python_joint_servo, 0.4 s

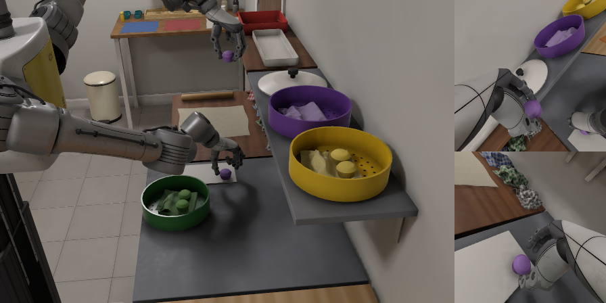R joints 66 -11 -99 60 28 -56 88, 550 300 50, 0 0 -100, 91 42 0, 57, tips 13 14 134, 26 87 136, 7 88 135, -11 43 71. L joints 116 97 -119 129 79 -40 40, 573 356 435, 0 0 -100, -94 34 0, 31, tips 14 -25 134, 26 -73 136, 7 -73 135, -11 -44 65. Torso joints 859. Base. Camera 464 -963 919, 6 84 -54, 100 -9 -3
right.servo_j([1.153, -0.193, -1.730, 1.041, 0.494, -0.976, 1.535])
right.gripper.move(0.057)
right.move_thumb(0.013, 0.014, 0.134)
right.move_index(0.026, 0.087, 0.136)
right.move_middle(0.007, 0.088, 0.135)
right.move_ring(-0.011, 0.043, 0.071)
left.servo_j([2.025, 1.688, -2.081, 2.259, 1.377, -0.702, 0.704])
left.gripper.move(0.031)
left.move_thumb(0.014, -0.025, 0.134)
left.move_index(0.026, -0.073, 0.136)
left.move_middle(0.007, -0.073, 0.135)
left.move_ring(-0.011, -0.044, 0.065)
torso.move(0.859)
base.move(0.000, 0.000, 0.000)

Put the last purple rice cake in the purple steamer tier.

right.servo_j([1.122, -0.219, -1.755, 0.974, 0.477, -0.933, 1.537])
right.move_index(0.026, 0.088, 0.136)
left.servo_j([2.062, 1.546, -2.048, 2.232, 1.356, -0.736, 0.863])
left.gripper.move(0.017)
left.move_thumb(0.012, -0.029, 0.133)
left.move_index(0.026, -0.071, 0.135)
left.move_middle(0.007, -0.071, 0.135)
